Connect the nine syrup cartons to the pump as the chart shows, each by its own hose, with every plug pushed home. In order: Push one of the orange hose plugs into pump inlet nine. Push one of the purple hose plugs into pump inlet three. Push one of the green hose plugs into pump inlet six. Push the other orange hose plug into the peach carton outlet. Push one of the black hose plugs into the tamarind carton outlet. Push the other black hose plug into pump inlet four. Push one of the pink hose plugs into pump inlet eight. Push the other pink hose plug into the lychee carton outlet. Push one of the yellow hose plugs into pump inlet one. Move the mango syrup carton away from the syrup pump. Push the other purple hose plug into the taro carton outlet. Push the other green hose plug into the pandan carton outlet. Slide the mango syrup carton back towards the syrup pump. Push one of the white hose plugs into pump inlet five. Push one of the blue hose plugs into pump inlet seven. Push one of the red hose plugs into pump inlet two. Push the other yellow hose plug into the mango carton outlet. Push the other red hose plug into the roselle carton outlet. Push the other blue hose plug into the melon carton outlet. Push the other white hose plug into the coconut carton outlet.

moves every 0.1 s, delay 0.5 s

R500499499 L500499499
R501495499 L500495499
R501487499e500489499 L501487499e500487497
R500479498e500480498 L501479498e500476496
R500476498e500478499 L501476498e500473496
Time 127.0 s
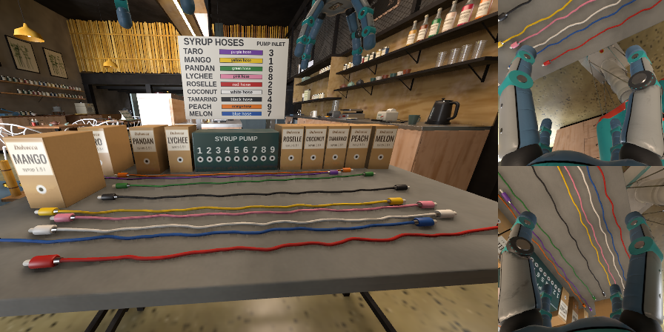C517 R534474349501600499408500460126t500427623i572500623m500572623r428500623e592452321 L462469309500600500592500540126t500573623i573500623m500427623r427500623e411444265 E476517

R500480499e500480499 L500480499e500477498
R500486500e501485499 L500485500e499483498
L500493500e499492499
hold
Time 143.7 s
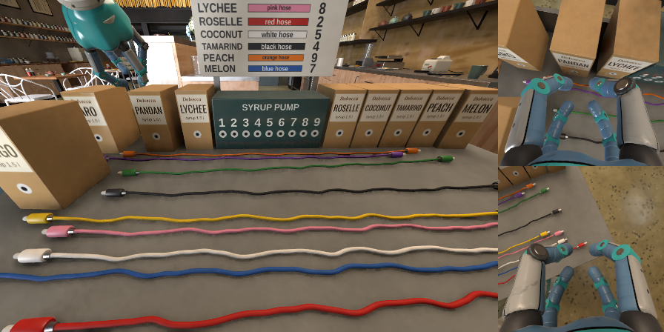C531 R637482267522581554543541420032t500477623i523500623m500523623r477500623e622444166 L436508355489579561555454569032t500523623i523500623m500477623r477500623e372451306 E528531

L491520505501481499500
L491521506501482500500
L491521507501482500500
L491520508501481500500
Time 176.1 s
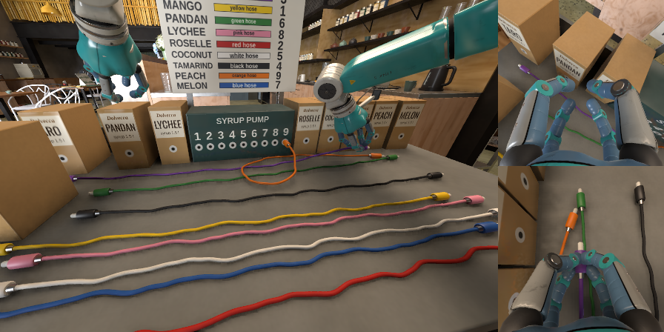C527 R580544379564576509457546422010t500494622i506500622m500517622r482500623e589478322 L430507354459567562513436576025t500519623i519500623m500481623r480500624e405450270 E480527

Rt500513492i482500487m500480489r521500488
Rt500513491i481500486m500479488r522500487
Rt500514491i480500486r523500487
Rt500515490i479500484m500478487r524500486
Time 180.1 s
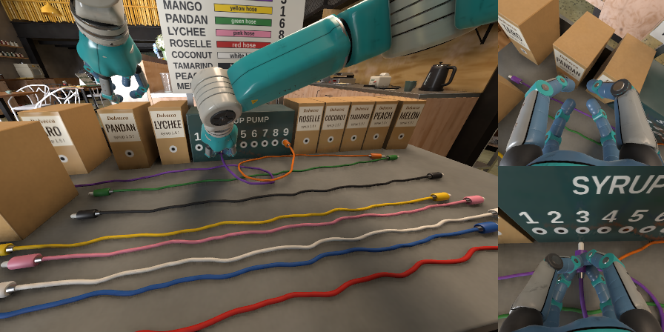C527 R477545370489567573577553464005t500498620i506500621m500516622r484500622e549480324 L430507354459567562513437576025t500519623i519500623m500481623r480500624e405450270 E480527

Rm501470479r528501481
R501498500m501470479r528501481
R501497504m501470479r528501481
R502497508500499500500m501470479r528501481
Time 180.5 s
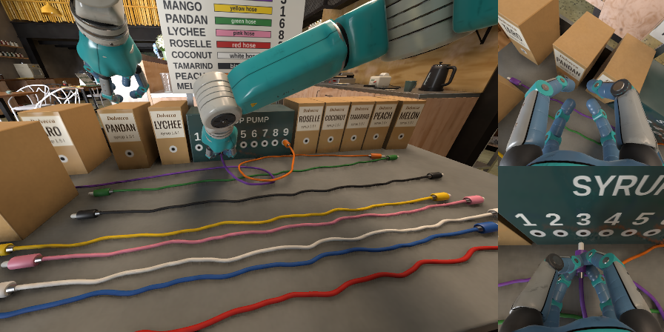C527 R476546371488567573577553465005t500498620i506500622m500517622r484500622e549481324 L430507354459567562513437576025t500519623i519500623m500481623r480500624e405450270 E480527

R501497509m501470479r528501481
R500498507m501470479r528501481
R498498505m501470479r528501481
R499498506m501470478r528501480
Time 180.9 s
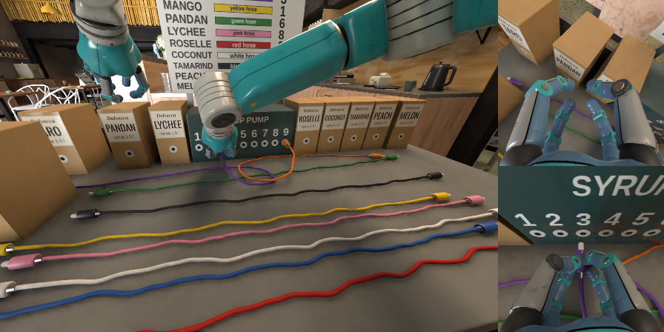C527 R476546372488567573577553465005t500498620i506500622m500517622r484500622e549481324 L430507354459567562513437576025t500519623i519500623m500481623r480500624e405450270 E480527

R499498507m501470478r528501481
R499498508t500518486i470500474m501468476r530501479
R499498509t500520483i467500469m501465472r533501475
R499498511t500522480i465500464m501462467r536501470
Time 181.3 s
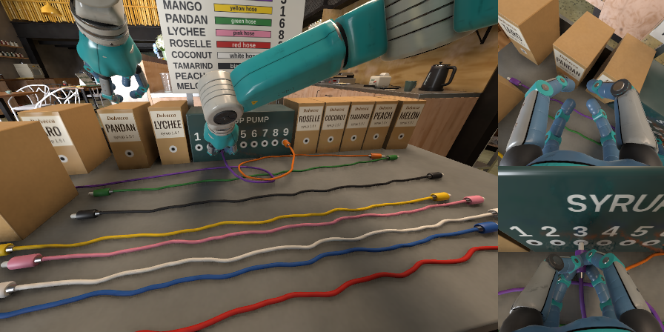C527 R476546375487567573578552465005t500498620i506500622m500517622r484500622e549481324 L430507354459567562513437576025t500519623i519500623m500481623r480500624e405450270 E480527

Rt500523479i464500462m501461465r537501468
Rm501461465r537501468
Rm501461465r537501468
Rm501461465r537501468
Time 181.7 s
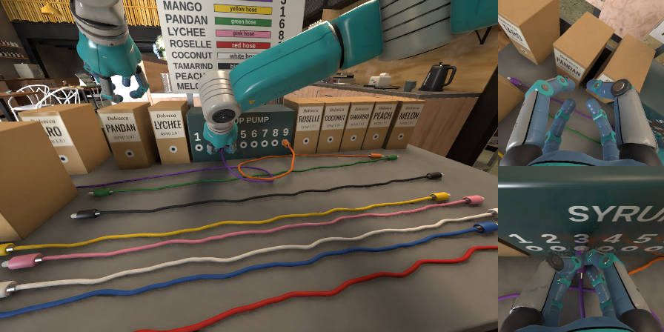C527 R476546377487568572578552465005t500498620i506500622m500517622r484500622e548481324 L430507354459566562513436576025t500519623i519500623m500481623r480500624e404450270 E480527

Rt500517486i471500475m501469478r529501480
R500498504t500505497i490500495m500490496r510500496
R501498502t500499500i501500500m500501500r499500500
R501498501t500498500i502500500m500502500r498500500
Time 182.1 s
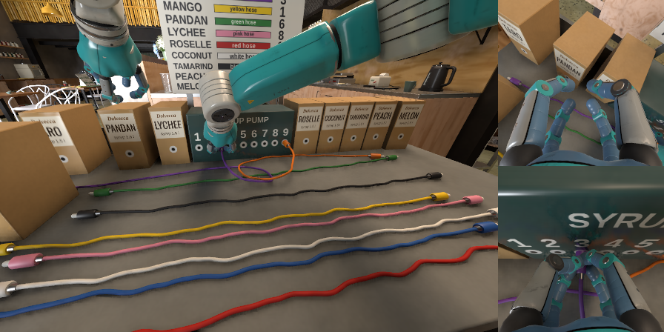C527 R475546378487568572578552465005t500498620i506500622m500517622r484500622e547482324 L430507354459566562513436576025t500519623i519500623m500481623r480500624e404450270 E480527

R501498499t500497500i502500499m500503500r497500500
Rt500496500i504500499m500503500r496500500e499496500
R501499497t500489501i508500500m500506500r494500500
R501499494t500489502i508500501r493500501
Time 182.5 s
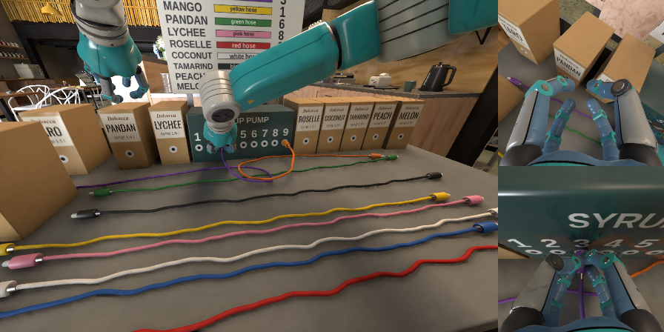C527 R476546378487568573578552465007t500498620i507500623m500518622r484500622e547482324 L430507354459566562513436576025t500519623i519500623m500481623r480500624e404450270 E480527

R502498490t500491502i506500501m500502501r497500501
R503495486m500498500r501500500
R503491481i502500500m500495500r505500500
R504484477t500499500m500495500r506500500
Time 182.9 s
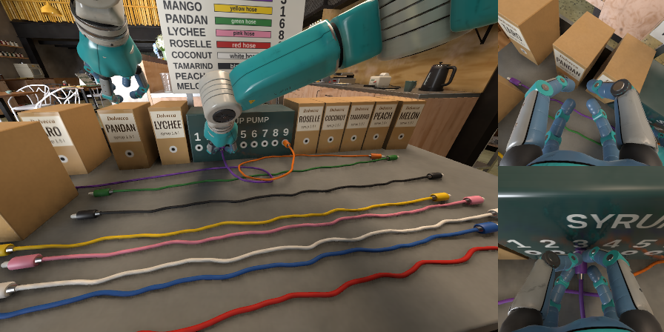C527 R476546378487567573578553465015t500493621i511500622m500521623r479500623e548481324 L430507354459567562513437576025t500519623i519500623m500481623r480500624e405450270 E480527

R505481476t500499500r504500500
R503487484
R501495494
hold
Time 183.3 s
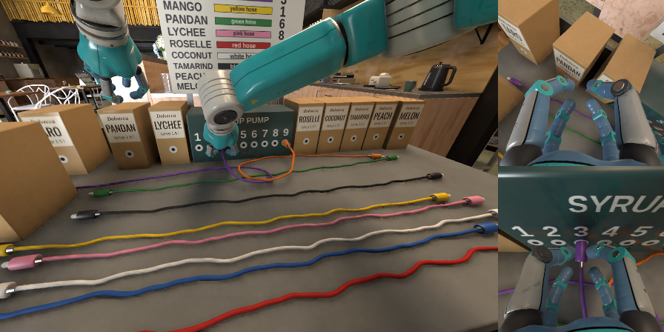C527 R477545373487567573578553465028t500482623i518500623m500524623r476500623e549480324 L430507354459567562513437576025t500519623i519500623m500481623r480500624e405450270 E480527

hold
R512494501499505500500t500496500i504500500m500504500r496500500
R526491502499509500500
R538491504499512500500m500503500r497500500
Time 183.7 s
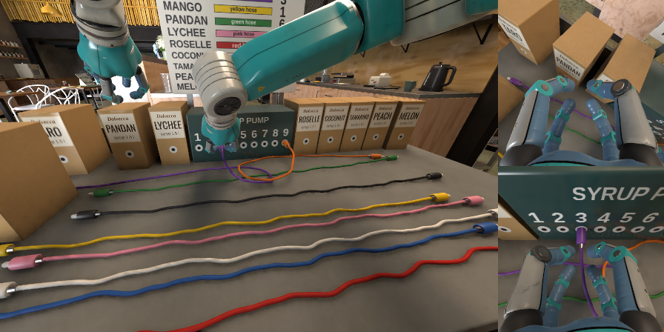C527 R478540366487567573578553465025t500481623i519500623m500520623r480500623e552476325 L430507354459567562513437576025t500519623i519500623m500481623r480500624e405450270 E480527

R546495505498515500500
R549497506498516500500e526494501
R550498506499516500500e525494500
R550498505499517500500
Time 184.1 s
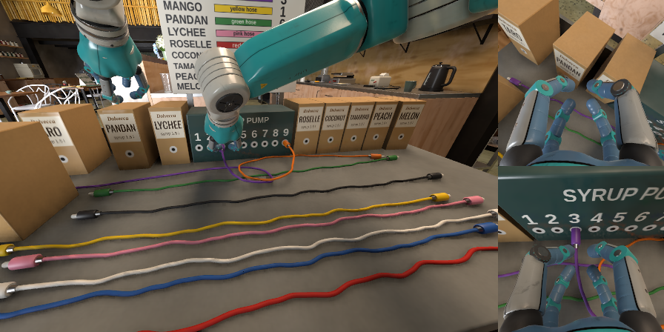C527 R483538366492568573575552460030t500478623i522500623m500522623r478500623e555475326 L430507354459567562513437576025t500519623i519500623m500481623r480500624e405450270 E480527

R550499505498517500500
R550499506498516500500
R550498506499516500500
R550499505499516501500
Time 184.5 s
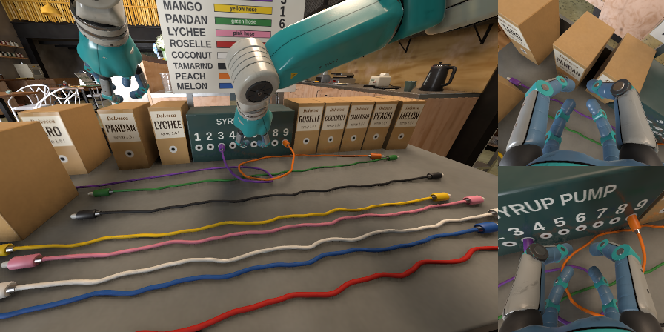C527 R505536369509569572564551442032t500477623i523500623m500523623r477500623e567472326 L430507354459567562513437576025t500519623i519500623m500481623r480500624e405450270 E480527

R550499506498516501500
R551498506498517501500e523494493
R551498506499517500500
R550498506499516500500
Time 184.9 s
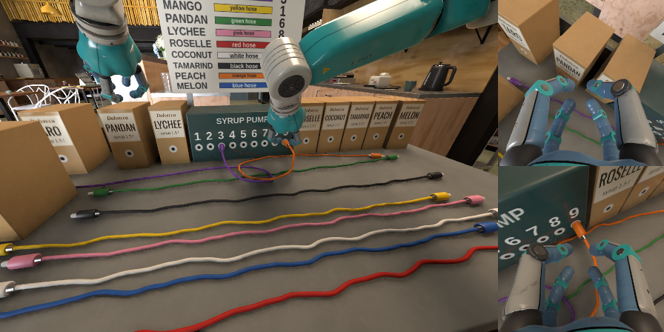C527 R527536371526571565547550427032t500477623i523500623m500523623r477500623e580471325 L430507354459567562513437576025t500519623i519500623m500481623r480500624e405450270 E480527

R550499506499516501500
R551499506499516501500
R550498506499516501500
R550498506499516501500
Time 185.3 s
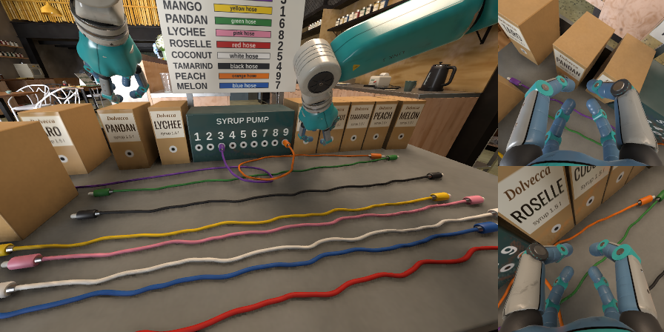C527 R550537374540573556527549417032t500477623i523500623m500523623r477500623e591470321 L430507354459567562513436576025t500519623i519500623m500481623r480500624e405450270 E480527

R550501506499516501500
R548508506499517501500
R543515505499517501500e503505498
R533519504499514501500
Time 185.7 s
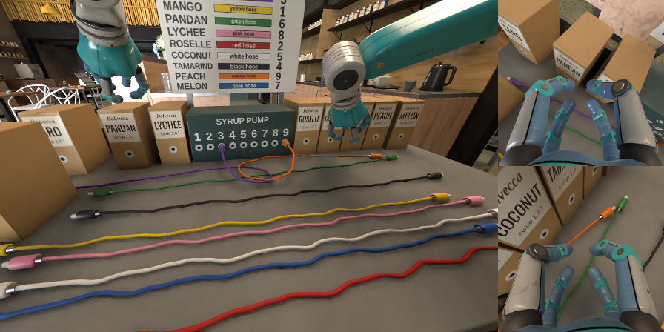C527 R569537376550574545508548412032t500477623i523500623m500523623r477500623e598469318 L430507354459567562513437576025t500519623i519500623m500481623r480500624e405450270 E480527

R522519503500510501500
R511512500500506501500
R503502499
hold
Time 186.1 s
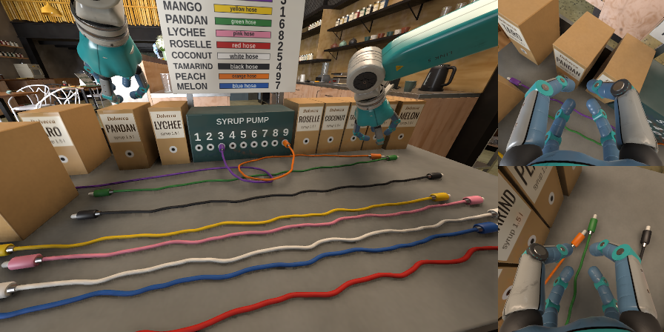C527 R591540379558576529484546413032t500477623i523500623m500523623r477500623e605470314 L430507354459567562513436576025t500519623i519500623m500481623r480500624e405450270 E480527

hold
R499506499500503500500
R498513499500506500500
R498515499500507500500
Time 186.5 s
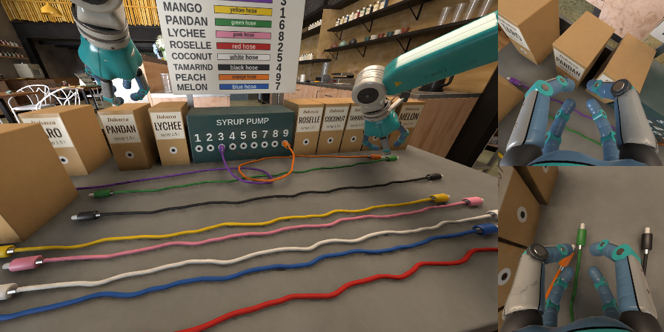C527 R599547380561577521472545415032t500477623i523500623m500523623r477500623e604474315 L430508354459567562513437576025t500519623i519500623m500481623r480500624e405450270 E480527

R498513499500506500500
R499512499
R501511500501501500500
R504506502
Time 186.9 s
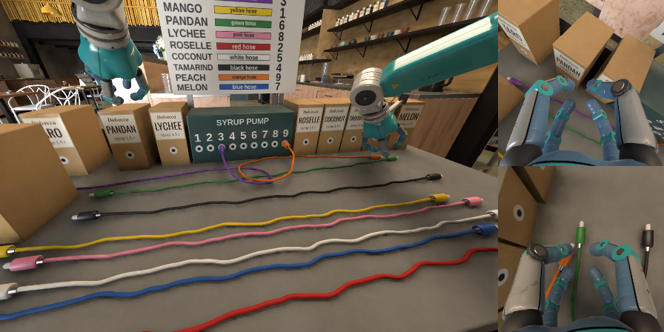C527 R598550379561577519469545416032t500477623i523500623m500523623r477500623e603475315 L430508354459566562513436576025t500519623i519500623m500481623r480500624e405450270 E480527

R507502504500500500500
R508500505
R509500505
R510500505
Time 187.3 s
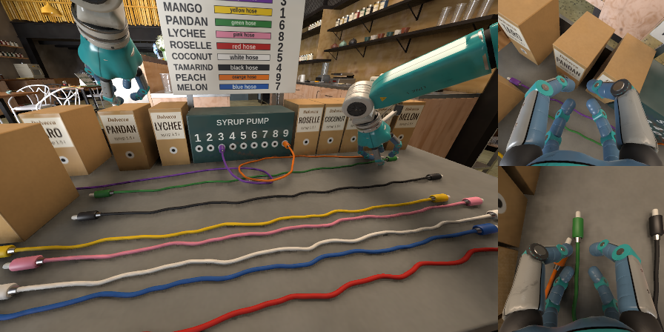C527 R598557379562577515464545419032t500477623i523500623m500523623r477500623e598481317 L430508354459567562513437576025t500519623i519500623m500481623r480500624e405450270 E480527

R510499504
R511499502m500502501r498500501
R512499501
R511500500
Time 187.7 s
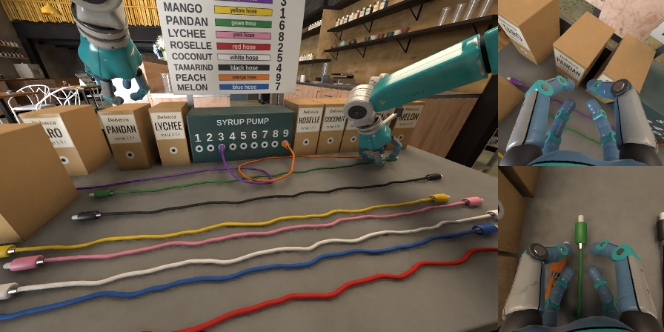C527 R601557382562577515464545419032t500477623i523500623m500522623r478500623e598482318 L430508354459567562513436576025t500519623i519500623m500481623r480500624e405450270 E480527

R510500499m500502501r498500500
R510501499
R509502500m500503501
R506501500r497500501
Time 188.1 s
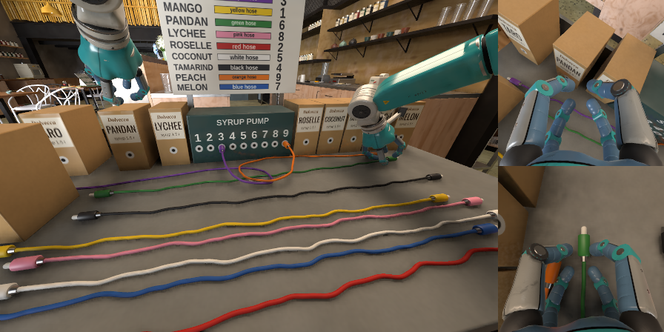C527 R605557383562577515464545419032t500477623i523500623m500522623r478500623e598482317 L430508354459567562513437576025t500519623i519500623m500481623r480500624e405450270 E480527

R503501499
Rm500504502
Rm500505502
Rt500504500i496500500m500499501r501500501
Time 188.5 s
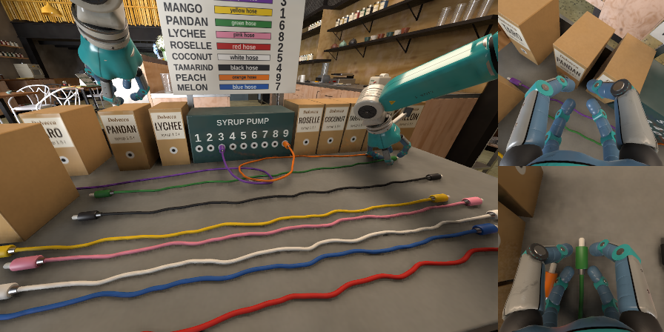C527 R609557383562577515463545419031t500477623i523500623m500522623r478500622e600482317 L430508354459567562513436576025t500519623i519500623m500481623r480500624e405450270 E480527

Ri495500500m500496501r503500501
Rt500504500i495500500r504500500
Rt500504500i495500500m500501500r499500500
Rt500504500i495500500m500501500
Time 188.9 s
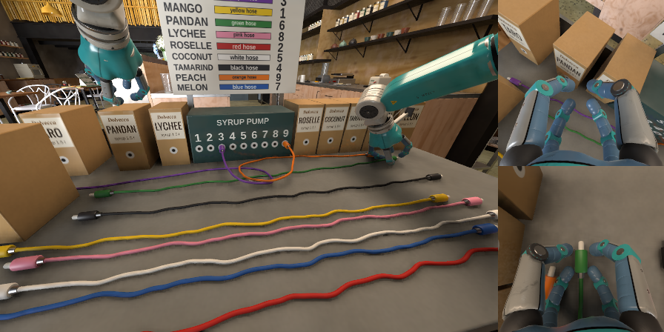C527 R609557384562577515463545419031t500477623i523500623m500521623r478500622e600482316 L430508354459567562513436576025t500519623i519500623m500481623r480500624e405450270 E480527

Rt500504500i495500500
Rt500504500i495500500
Rt500504500i495500500
Rt500504500i494500500r498500501
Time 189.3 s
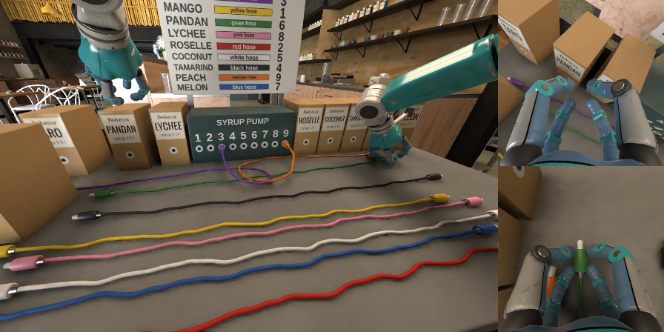C527 R610558383562577515463545419023t500482623i518500623m500519623r480500623e600482316 L430508354459567562513436576025t500519623i519500623m500481623r480500624e405450270 E480527

Rt500505500i494500500
Rt500505500i494500499
Rt500506497i490500494m500490496r508500497
Rt500512492i480500486m500479489r519500491
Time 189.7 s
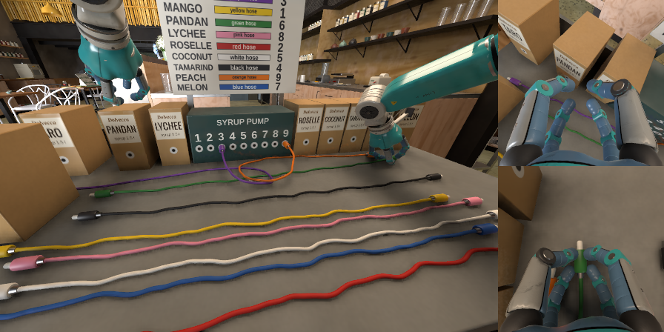C527 R610558383562577515464545419019t500486623i513500623m500519623r480500622e600482316 L430508354459567562513436576025t500519623i519500623m500481623r480500624e405450270 E480527

Rt500507495i487500492m500486494r513500495
Rm500489495r512500495
R499498499t500504497i490500494
R499493499t500505497i489500494m499489495r513500494
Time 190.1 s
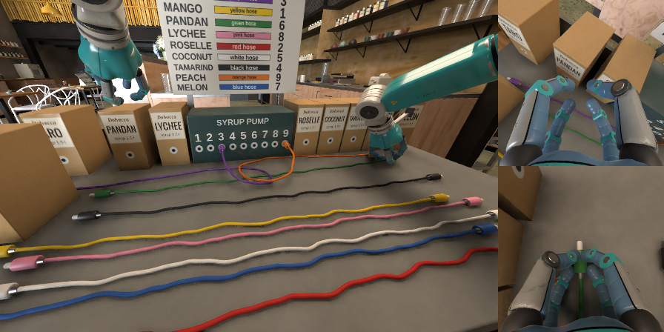C527 R610558383562577515464545419016t500490624i509500624m500519623r479500623e600482316 L430508354459567562513436576025t500519623i519500623m500481623r480500624e405450270 E480527

R500486500t500506496i487500492m499488494r515500493
R500479500t500507496m499487493r516500492
R500474499i486500491m499486493r517500492
R500473499t500508495i485500490m499485492r518500491
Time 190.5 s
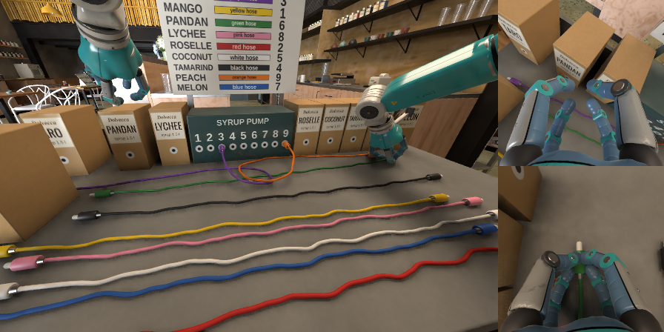C527 R610557383563576515464545419010t500493621i507500622m500516622r480500622e601482316 L430508354459567562513436576025t500519623i519500623m500481623r480500624e405450270 E480527

R500482499t500509495i484500489m499484492r519500490
R501493499t500509494i483500488m499483491r520500489
Rt500510493i482500487m499482490r522500488
Rt500511493i481500486m498482489r523499487
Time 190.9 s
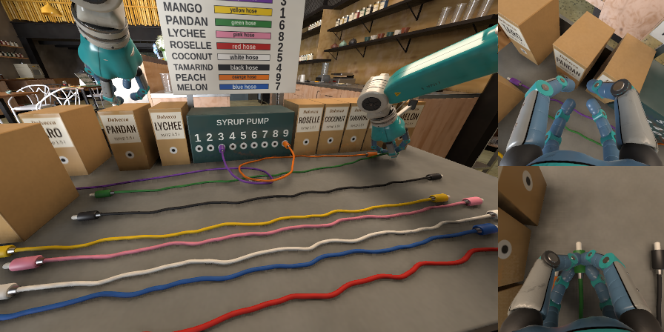C527 R610550383562577515464545419009t500493621i505500621m500516622r481500622e603477315 L430508354459567562513437576025t500519623i519500623m500481623r480500624e405450270 E480527

Ri480500485m498481488r524499486
Rt500512492m498480487r525499485
Rt500513491i479500483m498479487r526499484
Ri478500482m498478486r527499483
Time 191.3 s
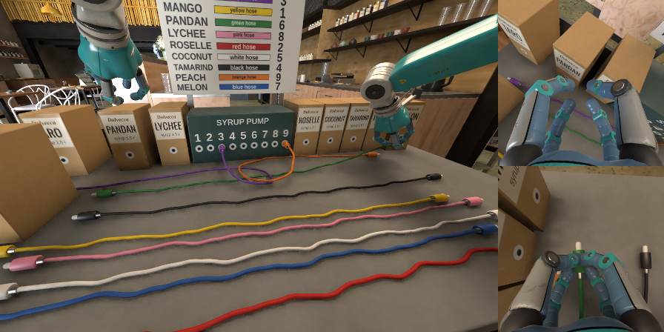C527 R610546383562577515464545419007t500494620i505500621m500515622r481500622e604475315 L430508354459567562513437576025t500519623i519500623m500481623r480500624e405450270 E480527

Rt500514490i477500481m498477485r528499482
Rt500515490i476500481m498476485r529499482
Rt500515489i475500480m498476484r530499480
Rt500516488i475500479m497475483r530498479
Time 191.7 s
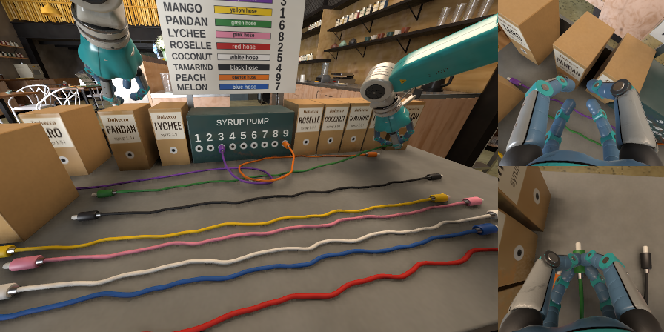C527 R610546383562577515464545419007t500494620i505500621m500514621r481500622e604475315 L430508354459567562513437576025t500519623i519500623m500481623r480500624e405450270 E480527

R498493499500499500500m497475483r530498480
R494481498500495499500m497475483r530498480
R490469497501491499500m497475483r530498480
R486460496501487499500m497475483r530498480
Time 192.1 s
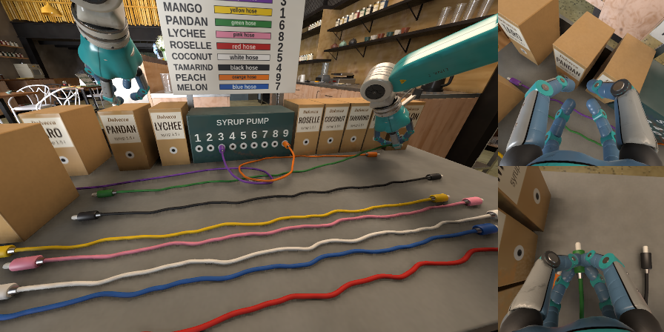C527 R610546383562577515464545419006t500494620i504500620m500514621r481500622e604475315 L430508354459567562513437576025t500519623i519500623m500481623r480500624e405450270 E480527

R481455495501485499500m497475484r530498480
R476456494501484499500m497475484r530498480
R471461494500484498500m496475483r530498479
R465467493501484498500m496475483r530497479
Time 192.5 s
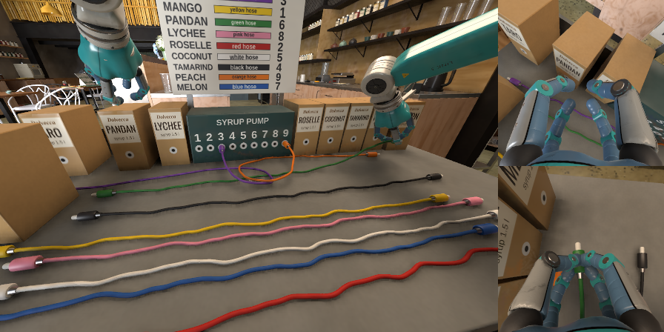C527 R607539383562576520470546416006t500494620i504500620m500514621r481500622e606471313 L430508354459567562513437576025t500519623i519500623m500481623r480500624e405450270 E480527

R460474492501484499500m496475483r530497479
R456481492501484499500m496475483r530497479e493491503
R453486492501484499500m496475483r530497479e489492506
R452491491501485499500m496475483r530497479
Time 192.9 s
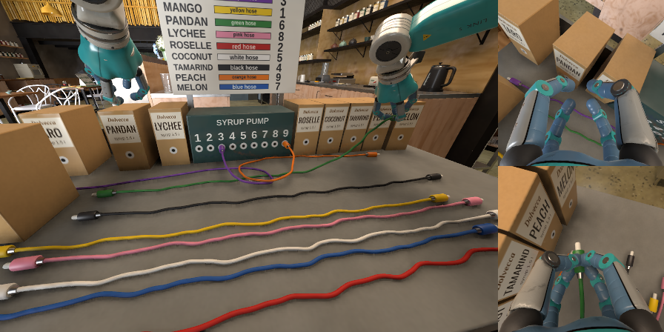C527 R596521381557575535492547412006t500494620i504500620m500514622r481500622e611461309 L430508354459567562513437576025t500519623i519500623m500481623r480500624e405450270 E480527

R453495491501485499500m496475483r530497479
R453499491501485499500m495475483r530497479
R452503492501485500500m495475483r530497479
R452507492501485500500m495476483r530496479
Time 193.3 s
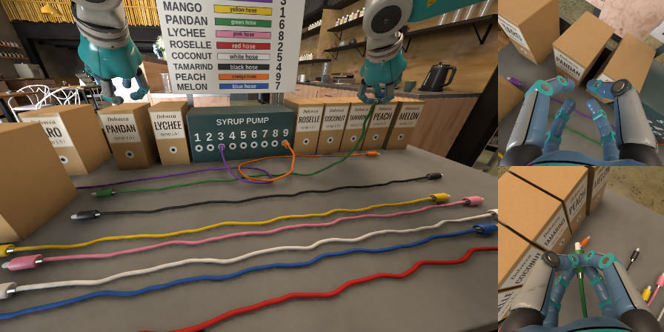C527 R580512379549573548512549413006t500494620i504500620m500514622r481500622e610457310 L430507354459567562513437576025t500519623i519500623m500481623r480500624e405450270 E480527

R454510491501485499500m495476483r530496479e479506512
R455513491502485499500m495476483r530496479e476505512
R455515492502485500500m495476483r530496479e478509511
R456517492501485500500m495476483r530496479e476514511
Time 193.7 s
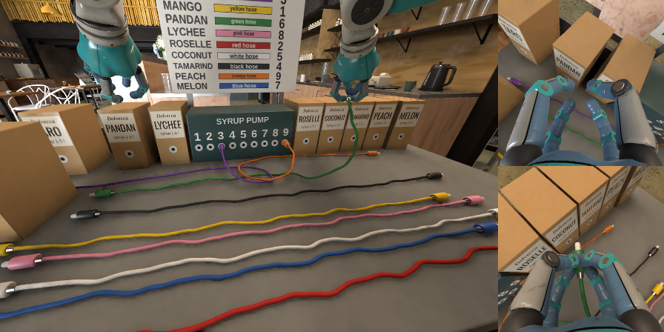C527 R559511376538571559532550419006t500494620i504500620m500514622r481500622e603457314 L430507354459567562513437576025t500519623i519500623m500481623r480500624e405450270 E480527

R457519492501485500500m494476483r530496479e475515510
R458523493502485500500m494476484r530496479e476516509
R460528493502484500500m494476484r530496479e477517507
R462531493501484500500m494476484r530496479e480520505
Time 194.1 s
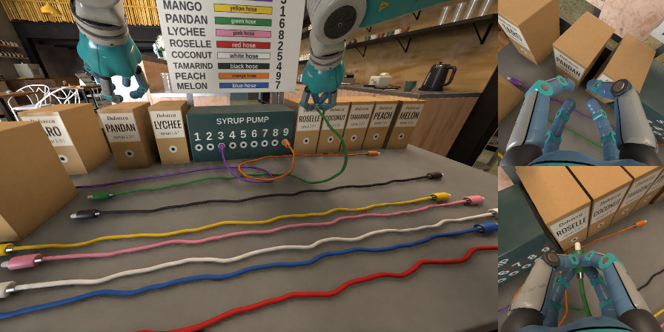C527 R535518373522570568552551431006t500494620i504500620m500514622r481500621e591461320 L430507354459567562513437576025t500519623i519500623m500481623r480500624e405450270 E480527

R467532495501486500500m494476484r531496479e481523504
R474530500501488501500t500517488i473500477m494474482r532496477e485521502
R482527507501492500500t500519485i471500472m495471478r535496472e488519501
R489519515501496500500t500522482i468500468m495468474r538496468e488512501
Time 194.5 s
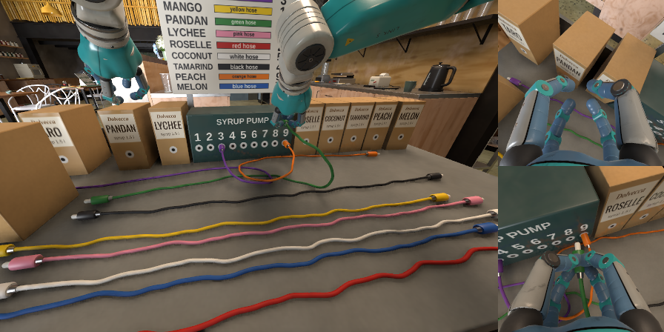C527 R516528370506568573566552446006t500494620i504500620m500514622r481500621e581467324 L430507354459567562513437576025t500519623i519500623m500481623r480500624e405450270 E480527

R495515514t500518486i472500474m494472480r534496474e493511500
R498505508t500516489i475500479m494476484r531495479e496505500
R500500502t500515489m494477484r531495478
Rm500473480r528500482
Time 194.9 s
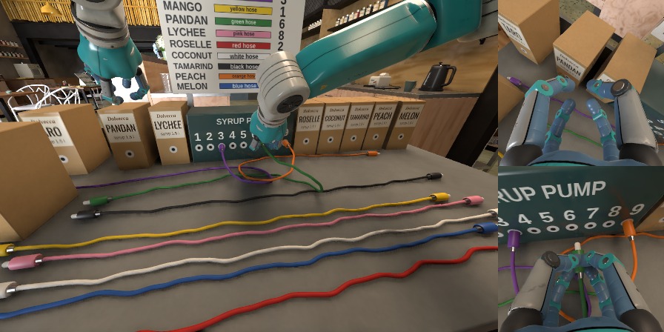C527 R505541370494567574574552458006t500495620i504500620m500514622r482500621e575475325 L430508354459567562513437576025t500519623i519500623m500481623r480500624e405451270 E480527

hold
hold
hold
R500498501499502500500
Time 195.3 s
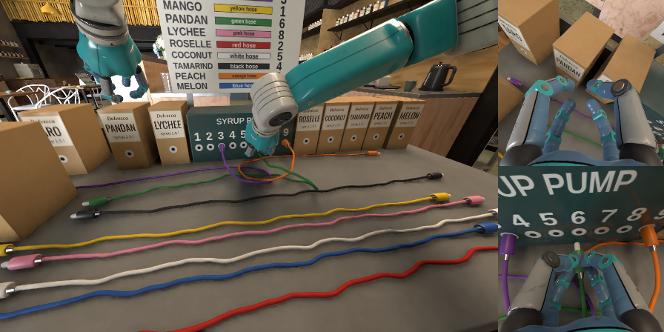C527 R502546375493567574575552460006t500494620i504500620m500514622r482500621e571479326 L430507354459567562513437576025t500519623i519500623m500481623r480500624e405450270 E480527

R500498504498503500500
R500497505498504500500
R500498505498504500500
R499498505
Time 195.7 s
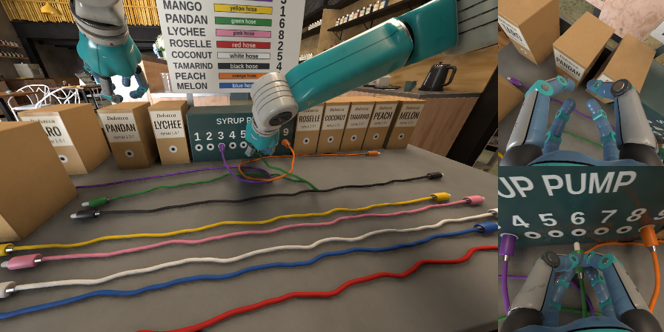C527 R502546375493567574575552460006t500494620i504500620m500514622r482500621e571479325 L430507354459567562513437576025t500519623i519500623m500481623r480500624e405450270 E480527

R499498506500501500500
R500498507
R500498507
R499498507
